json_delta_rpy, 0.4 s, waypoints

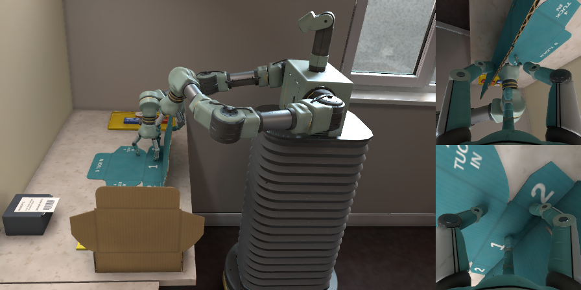R 635 -137 797, -1 0 -100, -100 1 1, 80, tips 0 -48 147, 42 24 147, -41 24 146. L 569 -1 1002, 24 -40 -89, 63 76 -17, 58, tips 0 38 147, 32 -16 146, -33 -19 147. Base. Camera 547 1366 1627, -12 -88 -46, -99 9 8

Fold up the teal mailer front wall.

{"right": {"position": {"x": -1.2, "y": -0.6, "z": -15.9}, "rotation": {"roll": 0.0, "pitch": -0.4, "yaw": 0.0}, "thumb": {"thumb_x": 0.0, "thumb_y": 0.7, "thumb_z": 0.1}, "index": {"index_x": -3.8, "index_y": -1.2, "index_z": 1.0}, "middle": {"middle_x": -3.5, "middle_y": -0.2, "middle_z": 1.8}}, "left": {"position": {"x": -2.0, "y": 0.6, "z": -5.3}, "rotation": {"roll": 3.0, "pitch": 4.6, "yaw": 13.8}, "thumb": {"thumb_x": 0.0, "thumb_y": 1.0, "thumb_z": -0.1}, "index": {"index_x": -2.7, "index_y": -3.9, "index_z": 0.2}, "middle": {"middle_x": -0.3, "middle_y": -0.2, "middle_z": 0.1}}, "base": {"forward": 0.1, "left": 0.0, "turn_left": 0.0}}
